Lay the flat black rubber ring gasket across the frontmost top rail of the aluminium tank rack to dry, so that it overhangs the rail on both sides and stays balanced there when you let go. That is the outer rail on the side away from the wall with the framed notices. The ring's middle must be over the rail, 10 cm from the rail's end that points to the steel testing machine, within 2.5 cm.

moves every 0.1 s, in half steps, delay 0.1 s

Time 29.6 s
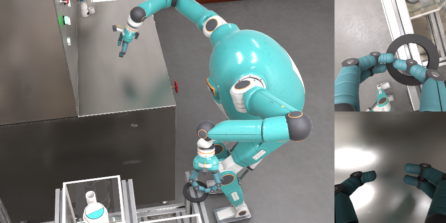C544 R445814682458590509497489599046t500468630i512531631m488531631e511772738 L535822478502591458403511520003t500513631i512498629m488486632e603746485

hold
Lt500496498m500506497
Lt500499499m500502499
Lt500501500i500499500m500499500
Lt500503500i500497500m500497500
Lt500504500i500496500m500496500
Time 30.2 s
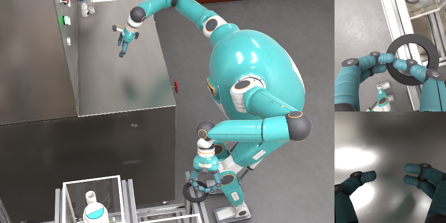C544 R445814682458590509497489599046t500468630i512531631m488531631e511772738 L535822478502591458403511520005t500514631i512497629m488486632e603746485

Lt500506500i500492501m500494500
Lt500506499i500486501m500494499
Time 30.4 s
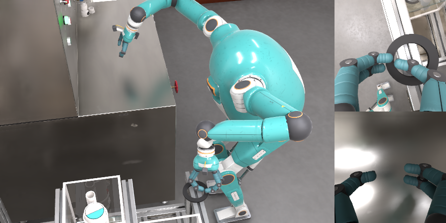C544 R445814682458590509497489599046t500468630i512531631m488531631e511772738 L535822478502591458403511520011t500517631i512494629m488483632e603746485

Lt500504499i500487502m500498499
Lt500501499
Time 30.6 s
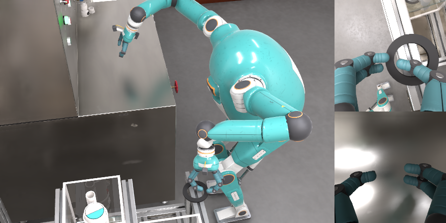C544 R445814682458590509497489599046t500468630i512531631m488531631e511772738 L535822478502591458403511520021t500521630i512485630m488480631e603746485

hold
hold
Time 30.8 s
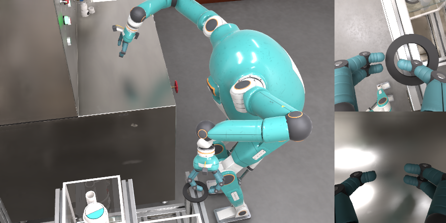C544 R445814682458590509497489599046t500468630i512531631m488531631e511772738 L535822478502591458403511520022t500520630i512482631m488481631e603746485

hold
L500496500t500504500i500495500m500496500
L500488500
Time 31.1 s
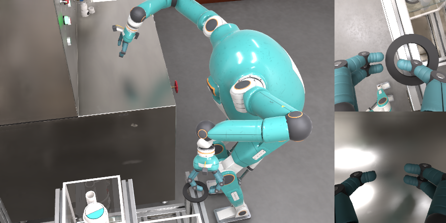C544 R445814682458590509497489599046t500468630i512531631m488531631e511772738 L535822479502591458403511520023t500521630i512481631m488480631e603746485

L500476502t500504500
L501462506t500509500i500491500m500491500
